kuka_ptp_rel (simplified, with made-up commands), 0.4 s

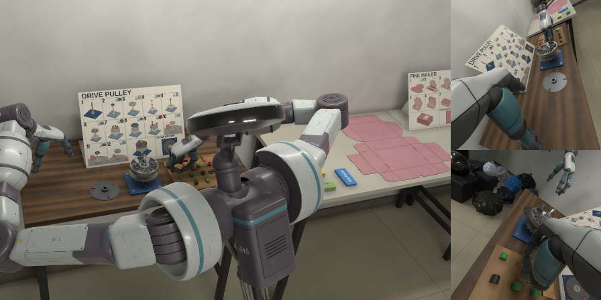R joints 119 68 -109 117 100 -39 -29, 612 -225 48, 2 1 -100, 37 93 2, 0, tips 24 43 133, 27 72 135, 8 54 84. L joints 86 43 -43 88 90 -84 -42, 784 217 152, 0 0 -100, -23 97 0, 119, tips 22 14 152, 30 -129 154, 5 -130 155. Torso joints 422. Camera -622 759 1326, 58 -57 -59, -62 -77 13

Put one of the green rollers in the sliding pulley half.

R: PTP_REL {A1 5.17, A2 0.38, A3 0.82, A4 3.54, A5 -6.36, A6 -1.64, A7 14.18}
R: GRIP(0.1)
R: SET_middle({middle_x 0.2, middle_y 1.0, middle_z -3.2})
L: PTP_REL {A1 0.25, A2 -0.01, A3 0.06, A4 0.03, A5 0.03, A6 -0.14, A7 0.10}
L: GRIP(118.6)
SET_torso({t1 -2.0})
